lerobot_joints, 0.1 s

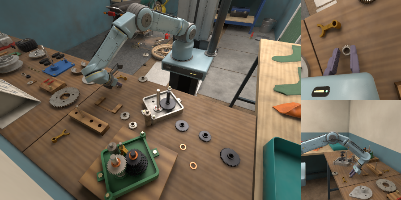R joints 18 61 -2 67 -42 112 -46, 556 -195 28, -63 9 -77, 14 99 0, 28. Torso joints 523. Base. Camera 1006 273 538, -60 -35 -72, -48 88 -3
{"j1.pos": 17.7, "j2.pos": 60.9, "j3.pos": -2.4, "j4.pos": 66.6, "j5.pos": -41.8, "j6.pos": 112.0, "j7.pos": -46.1, "grip.pos": 38, "t1.pos": 522.8, "forward.pos": 0.0, "left.pos": 0.0, "turn_left.pos": 0.0}

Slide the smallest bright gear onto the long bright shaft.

{"j1.pos": 17.7, "j2.pos": 61.3, "j3.pos": -2.4, "j4.pos": 66.5, "j5.pos": -41.6, "j6.pos": 111.5, "j7.pos": -45.8, "grip.pos": 38, "t1.pos": 522.9, "forward.pos": -0.1, "left.pos": 0.0, "turn_left.pos": 0.0}
